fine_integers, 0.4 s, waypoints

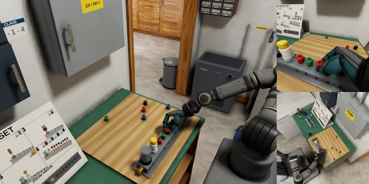R 400 -7 889, 1 66 -75, 100 -6 -4, 6, tips 15 26 104, 13 52 105, 5 38 53. Base. Camera 113 639 1579, 47 -68 -57, -83 -55 -2
40042,-710,88879,-18620,-17352,-6600,636,1455,2576,10435,1290,5168,10514,518,3775,5252,0,0,0

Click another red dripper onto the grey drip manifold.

40128,-675,89283,-18701,-17342,-6606,349,1442,2484,10434,1285,5187,10522,514,3778,5244,93,-46,6
